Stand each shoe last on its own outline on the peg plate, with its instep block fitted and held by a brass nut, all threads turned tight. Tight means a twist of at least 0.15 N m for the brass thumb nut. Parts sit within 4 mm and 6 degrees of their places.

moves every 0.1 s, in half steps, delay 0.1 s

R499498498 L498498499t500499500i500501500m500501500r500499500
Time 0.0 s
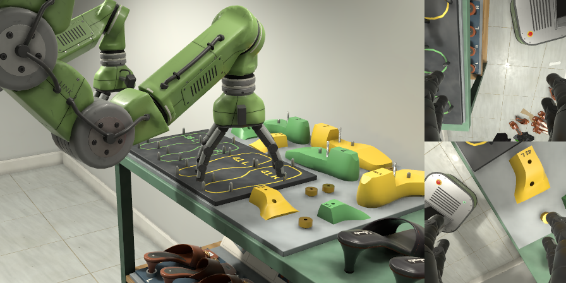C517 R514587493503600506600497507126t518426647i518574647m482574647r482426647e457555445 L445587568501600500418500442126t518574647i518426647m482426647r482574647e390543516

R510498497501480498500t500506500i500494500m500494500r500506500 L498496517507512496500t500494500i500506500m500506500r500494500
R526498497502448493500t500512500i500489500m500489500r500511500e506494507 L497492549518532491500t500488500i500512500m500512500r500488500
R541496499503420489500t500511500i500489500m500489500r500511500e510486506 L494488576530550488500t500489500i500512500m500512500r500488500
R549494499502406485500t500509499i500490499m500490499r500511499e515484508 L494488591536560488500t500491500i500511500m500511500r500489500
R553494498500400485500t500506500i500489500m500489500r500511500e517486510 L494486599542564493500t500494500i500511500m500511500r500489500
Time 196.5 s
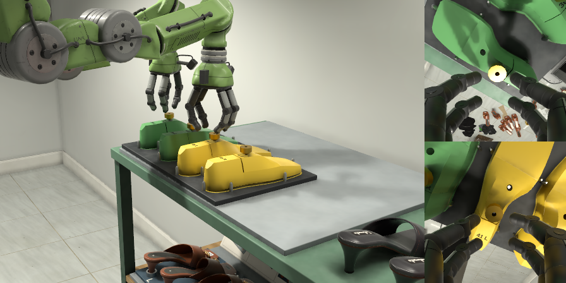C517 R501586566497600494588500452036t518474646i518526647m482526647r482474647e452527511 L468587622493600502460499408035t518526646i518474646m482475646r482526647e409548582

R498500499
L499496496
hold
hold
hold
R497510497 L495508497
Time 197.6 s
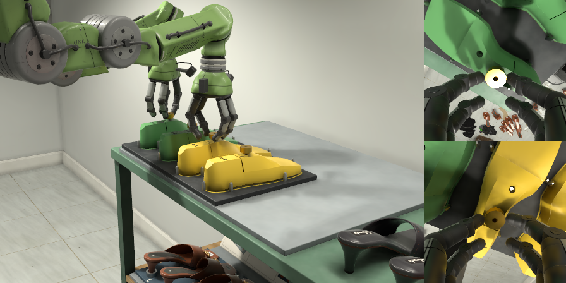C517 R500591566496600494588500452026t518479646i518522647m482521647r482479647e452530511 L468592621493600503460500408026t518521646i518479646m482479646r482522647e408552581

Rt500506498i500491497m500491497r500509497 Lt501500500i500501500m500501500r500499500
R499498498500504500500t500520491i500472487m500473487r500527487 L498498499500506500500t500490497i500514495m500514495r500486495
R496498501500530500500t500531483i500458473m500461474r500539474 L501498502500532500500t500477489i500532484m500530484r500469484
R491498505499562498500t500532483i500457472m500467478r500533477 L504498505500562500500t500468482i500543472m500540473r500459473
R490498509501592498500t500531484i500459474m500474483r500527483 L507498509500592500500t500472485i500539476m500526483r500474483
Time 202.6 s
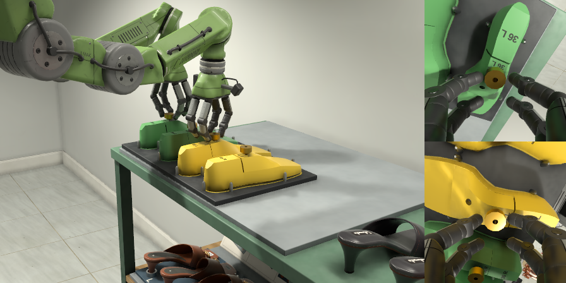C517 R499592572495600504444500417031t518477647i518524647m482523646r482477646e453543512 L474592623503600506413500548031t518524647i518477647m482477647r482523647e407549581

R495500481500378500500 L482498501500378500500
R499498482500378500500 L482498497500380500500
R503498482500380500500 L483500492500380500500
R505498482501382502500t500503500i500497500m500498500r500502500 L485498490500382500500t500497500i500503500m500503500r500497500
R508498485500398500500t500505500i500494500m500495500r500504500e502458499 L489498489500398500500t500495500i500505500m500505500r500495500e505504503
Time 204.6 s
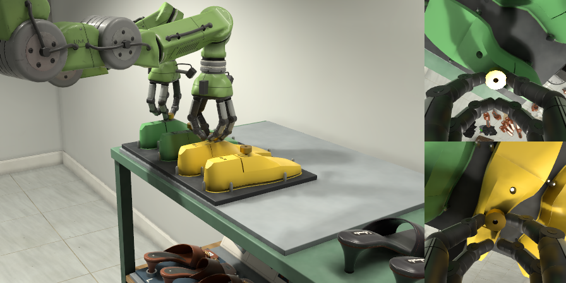C517 R501592566497600494588500452021t518482647i518519647m482510644r482490644e452531511 L468592621494600503460500408020t518518647i518482646m482494643r482506643e408552581

R496498499500516500500 L500496500500518500500t500495498i500507497m500495501r500504501
R492498502500546500500 L501498504500548500500t500496498i500506498m500495501r500505501
R491496505500578500500i500492497 L504498507500578500500t500497499i500505499m500495502r500505502
R490498509499604498500t500506498i500490497m500499500r500501500 L508498508500602500500t500495499i500506498m500498501r500502501
R491498513499616498500t500507498i500488496m500497499r500503499 L512498507500616500500t500492497i500512496m500504498r500496498
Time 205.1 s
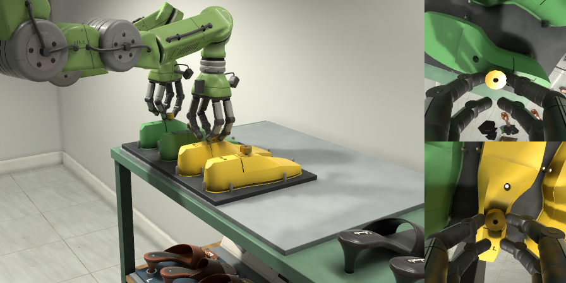C517 R500592567495600495568500427022t518482647i518519647m482513645r482486645e452532511 L468592623495600505433500426021t518519647i518482647m482488645r482512645e408552581

R494498514502620499500t500509497i500486495m500494498r500506498 L514498505500620500500t500489496i500515494m500509496r500491496
R498498515502622499500t500510497i500485495m500494498r500506498 L515498500499620498500t500491496i500513495m500506497r500494497
R500496515500622500500 L516498498499620498500t500492497m500502499r500498499
R504498513500622500500i500486495m500499499 L515496494500622500500i500512496m500500501r500500501
R508498512500622500500t500507497i500489496m500502500r500498500 L512496490502622499500r500499500
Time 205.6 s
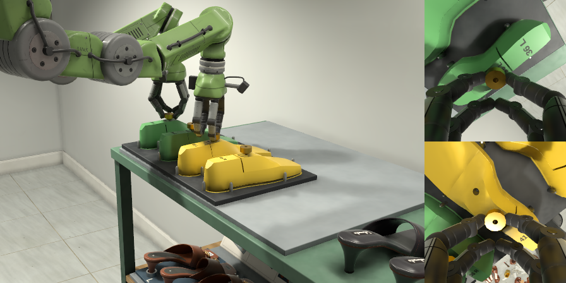C517 R499592571493600502466500406021t518482647i518519647m482507643r482492643e452539511 L473592624502600506403500526020t518518646i518482647m482493642r482507643e408551581

R511498509499622498500t500506498i500491497m500505502r500495502 L511496487501622498500t500491497i500514495m500502499r500497499
R512498505499620498500t500505498i500493498m500506502r500494502 L506498484500620500500i500513495m500502499r500498499
R513498503500620500500 L503498482500620500500t500492498i500512496m500501500r500500499
R516498500500622500500t500506498i500492497m500501500r500499500 L501498481500620500500t500493498i500511497m500499501r500501501
R515498496500622500500t500508497i500489496m500497499r500503499 L497498482500620500500t500494498i500510497m500498501r500502501
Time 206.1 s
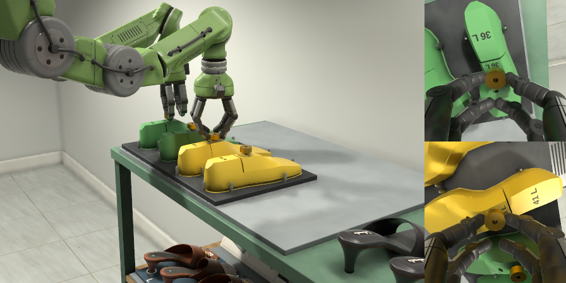C517 R502592574499600507401500490022t518481647i518519647m482513645r482487645e453544512 L476592620507600501482500598020t519518647i518482647m482493643r482507643e407549581

R514498492500620500500t500511496i500485494m500493497r500507497 L493498483500622500500t500495498i500508497m500497501r500503501
R511498489500620500500t500512496i500484494m500492497r500508497 L489498484500622500500t500496498i500507497m500496501r500504501
R508496485499622498500t500511496m500495498r500505498 L486498487500622500500t500497499i500506498m500495501r500505501
R506496484499622498500i500485495m500499500r500501500 L485498490500622500500t500496499i500507498m500498501r500502501
R503498482500620500500t500509497i500487496m500501501r500499501 L481498493500620500500t500493498i500513496m500504499r500496499
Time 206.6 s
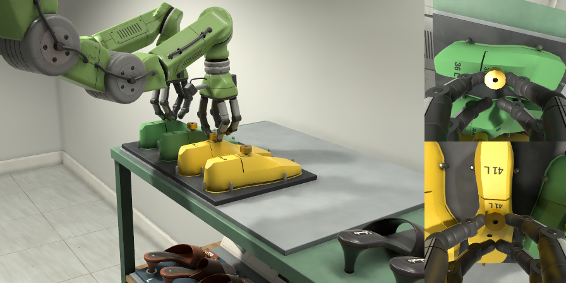C517 R506592572506600504448500585021t518482647i518519647m482507642r482493643e453547512 L474592616504600494581500559021t519518646i518481647m482489645r482511644e406544581

R499498482500622500500t501508497i500489496m500503501r500497501 L481498497500620500500t500489496i500519493m500511496r500489496
R495498483500622500500t501507498i499490497m500503501r500496501 L482498501500622500500
R491498484500620500500t500505498i499492497m500504501r500495501 L483498505500622500500t500490496i500515494m500504498r500496498
R488498485500620500500m500503501 L483498507500622500500t500493497i500511496m500499500r500501500
R486498487500612500500t500506498i499491497r500499501 L486498508500612500500t500495498i500509497m500496501r500504501
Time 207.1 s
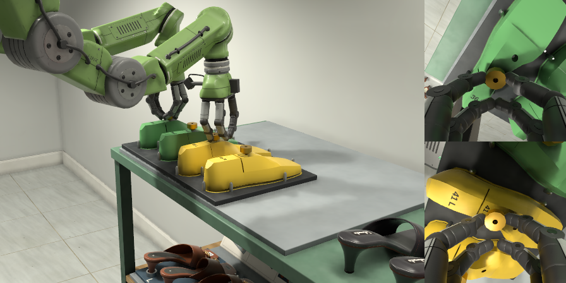C517 R506592567506600497554500584021t519482647i518519647m482510644r482489644e454549513 L469592616496600494588500453020t519518647i518482647m482493643r482506643e406538580

R487498491500594500500t500509497i499487495m500497499r500504499 L490498509500594500500t499496499i500507498m500495502r500505502
R490498494500566500500t500505498i500493498m500498499r500502499 L493498506500566500500t500497500i500504499m500499501r500501501
R493498496500538500500t500499500i500500501m500499500r500499500 L497498503500538500500t500499500i500501500m500502499r500498499
R499496498500500500500i500501500m500502500 L499498498500500500500t500500499i500499500m500502499r500498499
R504498501501458502500t500498500i500502500m500504501r500496501 L500498494500458500500t500501499i500499499m500500499r500500499
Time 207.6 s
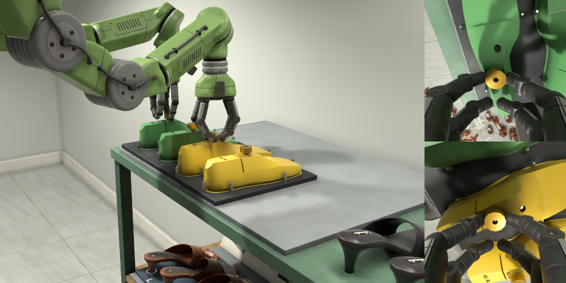C517 R504592565502600493597500525022t518481647i518519647m482510643r482490644e454551513 L467592618493600498534500406022t519519647i518481647m482490644r482509644e405534580

R509498504501422502500t500498500i500502499m500504500r500496500 L505498488500424500500t500502500i500498500m500498500r500502500
R510498506500396500500t500497500i500503500m500504501r500496500 L509498487502398499500t500503500i500497500m500497500r500503500
R509498510500384500500t500497500i500503500m500507501r500494501 L511498489502384499500t500505500i500495500m500490502r500510502
R508498512500380500500i500502500m500508502r500493502 L514498490500378500500t500503500m500489503r500511503
R504500513502380499500m500507502r500494502 L515498494499378498500t500501500i500499500m500490503r500510503
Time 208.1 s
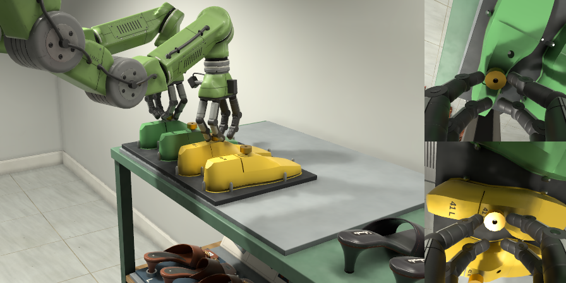C517 R506592567505600496555500583029t518477647i518523647m482515644r482484644e454549513 L470592616496600494587501452030t519523647i518478647m482488644r482512644e406538580

R500500515502380499500m500505501r500496501 L514498498500380500500t500499500r500507502
R495498514500378500500m500503501r500497501 L513498503500380500500m500496501
R492496515500378500500 L514498506500378500500m500498500
R489500511500380500500 L513498509500378500500
R486500508502380499500 L509498510500380500500
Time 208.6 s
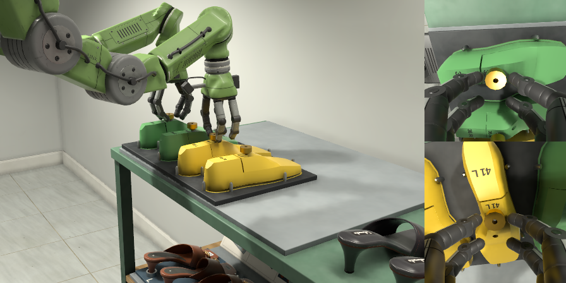C517 R506592572505600503449500586031t518476647i518524647m482523646r482477647e454548513 L474592616504600494581501558031t519524647i518477647m482477647r482523647e407545581

R485498506502380499500 L506498513500380500500
R482498503500380500500 L502498514502380499500
R481496499500378500500 L498498515502378499500
R482498495500380500500 L494498514500378500500
R483498492500380500500 L491498513500378500500
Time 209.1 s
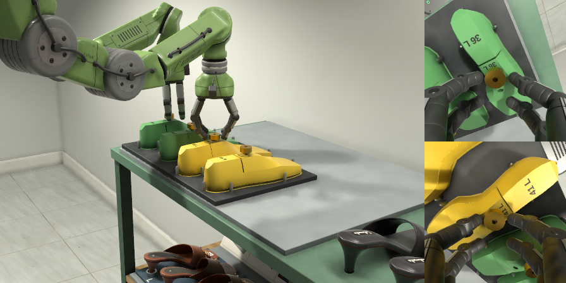C517 R502592574500600507400500491031t518476647i518524647m482523647r482477647e453545512 L476592620507600501483500599031t519524647i518477647m482477647r482523647e407549581

R485498490500378500500 L489498511500380500500
R486498485500378500500 L486498508500380500500
R489498482500380500500 L483496507500378500500
R493498483500380500500 L482498501500378500500
R499498482500378500500 L481498497500380500500
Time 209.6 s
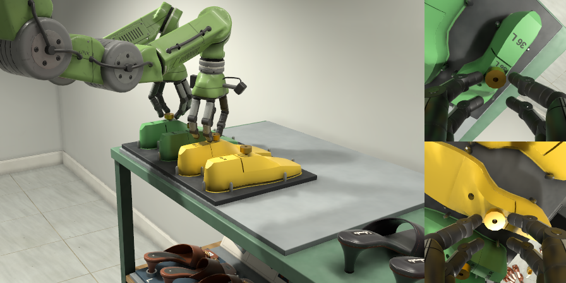C517 R499592571494600502464500407031t518476647i518524647m482523647r482477647e452541511 L473592624502600507404500527031t519524647i518477647m482477647r482523647e408552581

R503498481500378500500 L482498495500380500500
R505500480500380500500 L483498492500380500500
R506498484500390500500t500506500i500494500m500495500r500506500 L487500489500390500500t500495500i500506500m500505500r500495500
R507498488500406500500 L490498488500406500500
R504500493500432500500t500506500i500494500m500495500r500506500 L493498489501434502500t500495500i500506500m500505500r500495500
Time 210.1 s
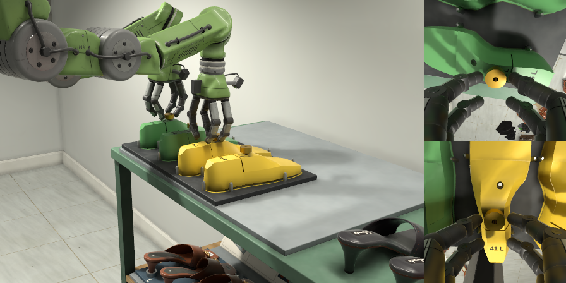C517 R500592567495600496566500425029t518477647i518523647m482523647r482477647e452535511 L468592623495600505431500427029t519523647i518478647m482478647r482522647e408553582

R503500495500462500500t500506497i500491497m500492497r500508497 L494498493501462502500t500493498i500510497m500509497r500490497
R501498496500484500500t500517492i500476489m500478490r500522490 L496498495500484500500t500481491i500528486m500526487r500473487
Rt500523489i500466482m500470484r500530484 Lt500471484i500541474m500538477r500462476
R499496498500498500500t500521491i500470485m500480490r500521489 Lt500476488i500535480m500524486r500476485
Ri500471486m500486493r500515493 L498496499500500500500t500478490i500532483m500518491r500483491
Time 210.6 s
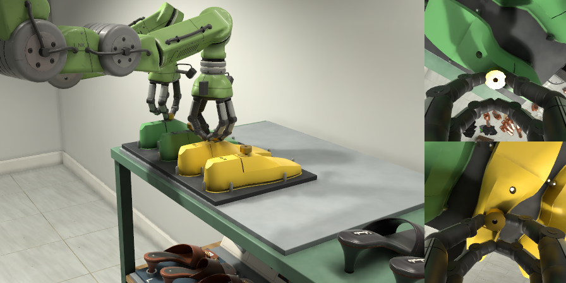C517 R501592566497600494588500452020t518482646i518518646m482506641r482495641e452534511 L468592621493600503460500408019t519517646i518483646m482495641r482505641e408553582

R498496499t500519492i500473488m500488495r500512494 Lt500480492i500530486m500515493r500485493
R496496499500518500500t500517494i500476490m500490497r500510496 L500496500500516500500t500482492i500528487m500513494r500487494
R492496502500548500500t500516494i500477491m500492497r500508496 L503496503500546500500t500483493i500526488m500511495r500488494
R491498507500580500500t500514495i500479492m500493497r500507497 L506496507499578498500t500484494i500523490m500509496r500490496
R490498509499604498500t500512496i500483494m500497499r500503499 L508496508499604498500t500486495i500522491m500507497r500492497
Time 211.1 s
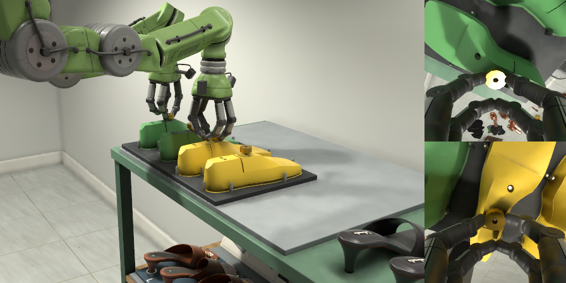C517 R500592566496600494579500439020t518482647i518518647m482506642r482495642e452534511 L468592622493600504446500416019t519518646i518483646m482495642r482505642e408553582

R491498513499616498500t500509497i500487495m500501500r500499500 L512496507502616499500t500487495i500520492m500506497r500494497
R494498514502620499500t500507497i500490496m500503501r500497501 L516496504502620499500t500488496i500518493m500504499r500495498
R497498513502620499500t500505498i500492497m500505501r500496501 L516496500500622500500t500490496i500516494m500502499r500498499
R502498514500622500500i500493498m500505502r500495502 L515498496500622500500t500491497i500514495m500501500r500499500
R504498513500622500500t501507498i500490497m500501501r500499501 L514498492499620498500t500492497i500512496m500499500r500501500
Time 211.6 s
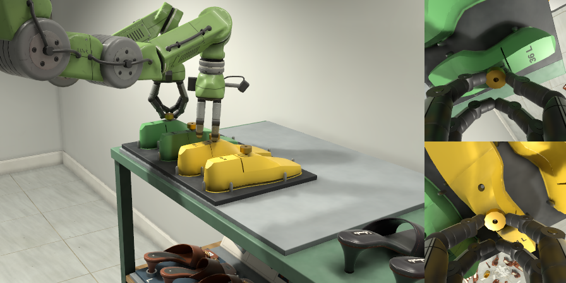C517 R498592570493600501488500401021t518481647i518519647m482509643r482492643e452540511 L472592624500600507400500504020t519518647i518483646m482493643r482506643e408552581

R508498512500622500500t501511496i500485494m500495498r500505498 L511498489499620498500t500493498i500511497m500498501r500502501
R511498509500620500500t500513495i500482493m500491496r500509496 L511498487500620500500i500510497m500498501
R514498505500620500500t500513496 L508498483500620500500
R515498502500622500500t500511496i500484494m500497499r500503499 L503498482500620500500t499494498i500510497r500501501
R516498498500622500500t500510497i500486495m500499500r500501500 L501498481500622500500i500508497m500498501r500502501
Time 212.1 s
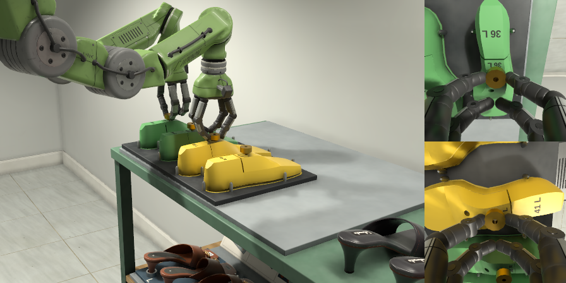C517 R501592574497600506405500468020t518482647i518518647m482507642r482494642e453545512 L476592621506600502460500592021t519519647i518482647m482491644r482508644e408550581

R515498494499620498500t500509497i500488496m500501501r500499501 L497498482500622500500t500495498m500497501r500503501
R514498490499620498500t500507498i500490497m500502501r500498501 L493498483500620500500t500496499i500507498m500496501r500504501
R511498489500622500500t500506498i500491497m500504501r500496501 L489498484499620498500i500506498
R508498485501622502500t500505499i500493498m500505502r500495502 L488498485499622498500t500495499i500510497m500501500r500500499
R505498482500622500500t500504499i500494499m500505502r500495502 L484498488500622500500t500493498i500512496m500504499r500496499
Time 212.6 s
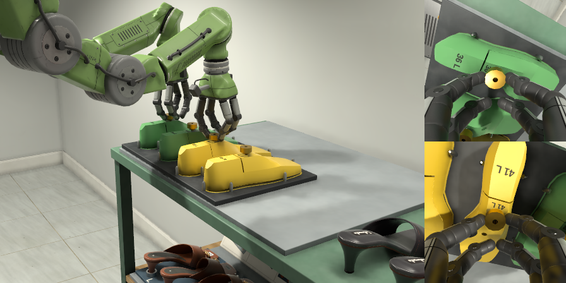C517 R506592573505600505430500571021t518482647i518519647m482509643r482492644e453548513 L475592617505600495565500576021t519518647i518481647m482488645r482512645e407547581

R503500482500622500500i500494498 L483498492502622499500
R499500482500622500500m500502501 L482498495500622500500i500511496m500502499r500498499
R495498481500620500500i500495499m500502501r500498501 L481498499500622500500t500495498i500509497m500498500r500501500
R491500484500620500500t501504499 L482498503500620500500t500497499i500507498m500496501r500504501
R488500485500620500500t501503499 L483498507500620500500i500506498m500495502r500505502
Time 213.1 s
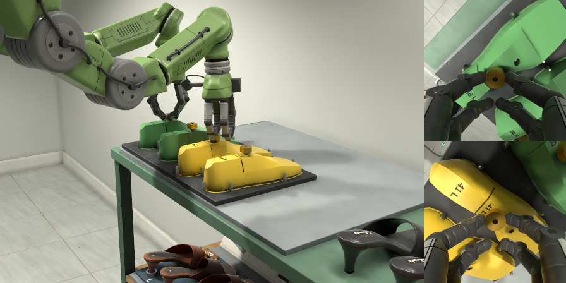C517 R507592568506600498534500594022t518481647i518519647m482514646r482487646e454550513 L470592615498600493597500474021t519518647i518481647m482491644r482509644e406541580

R486498487500612500500i500496499m500501500r500499500 L486498508500612500500i500507498m500497501r500503501
R487500491500594500500m500501500r500499500 L490498509500594500500t500495498i500509497m500501500r500499500
R490500494498566501500t500502499i500498499 L494498508500568500500t500497499i500505498m500501499r500499499
R493498496498538501500t499500500i500499500m500499500r500501500 L497498503500538500500t499500500i500500501m500501500r500499500
R499498498500500500500t500499500i500501500m500501500r500499500 L499498498500500500500t500501500i500499500m500499500r500501500
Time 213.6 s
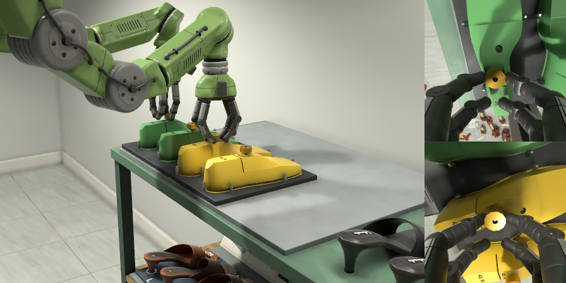C517 R504592565502600494595500531022t519481647i518520647m482515646r482485646e454551513 L467592618493600497538500408021t519518647i518481647m482488645r482512645e405536580

R504500501500458500500t500498500i500502500 L502498493500458500500t500502500i500498500m500498500r500503500
R509500504500422500500t500497500i500503500m500503500r500497500 L505498488500422500500t500502500i500498499m500497500r500503500
R510498508500396500500t500497500i500503500m500503500r500497500 L507498488502396499500t500503500i500497500m500496500r500504500
R509496510502384499500t500496499i500503499m500506500r500493500 L511498489502384499500t500504500i500496500m500493501r500507501
R507498511500380500500t500498499m500506500 L514498490500380500500t500502500i500498500m500493502r500508502
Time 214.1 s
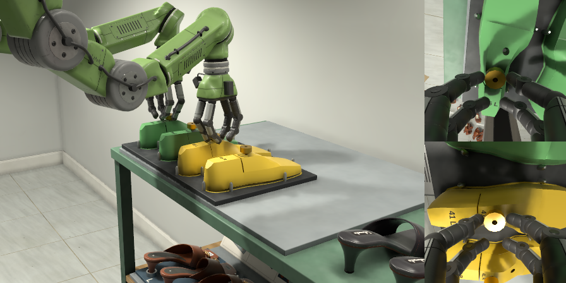C517 R506592567505600495572500569029t518478647i518523648m482517646r482483646e454551513 L469592616495600495575500434027t519521647i518478647m482485645r482514645e406539580

R504498513500380500500i500501499r500495500 L515498494500380500500m500494501
R500498515500378500500 L515498500500380500500m500496501r500504501
R496496516500378500500 L515500502500378500500
R494498514500380500500 L514498505500378500500
R489498511501380502500t500501500i500499500 L510498508500380500500r500501500
